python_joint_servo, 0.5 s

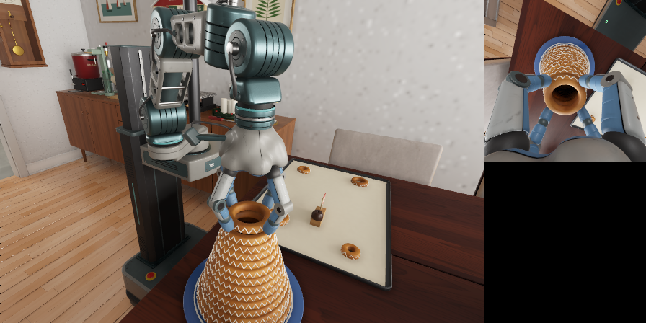R joints 74 -50 29 72 -1 79 -97, 514 -341 218, 0 1 -100, 28 96 1, 75, tips 0 -47 158, 46 0 157, 0 48 157, -48 0 158. Torso joints 530. Base. Camera 684 -660 478, -46 78 -41, 85 52 4
arm.servo_j([1.291, -0.865, 0.513, 1.262, -0.023, 1.372, -1.686])
arm.gripper.move(0.075)
arm.move_thumb(0.000, -0.047, 0.158)
arm.move_index(0.046, 0.000, 0.157)
arm.move_middle(0.000, 0.048, 0.157)
arm.move_ring(-0.048, 0.000, 0.158)
torso.move(0.530)
base.move(0.000, 0.000, 0.000)

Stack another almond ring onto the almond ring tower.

arm.servo_j([1.326, -0.912, 0.532, 1.251, -0.012, 1.362, -1.685])
arm.gripper.move(0.061)
arm.move_thumb(0.000, -0.044, 0.158)
arm.move_index(0.042, 0.000, 0.157)
arm.move_middle(0.000, 0.043, 0.157)
arm.move_ring(-0.043, 0.000, 0.157)
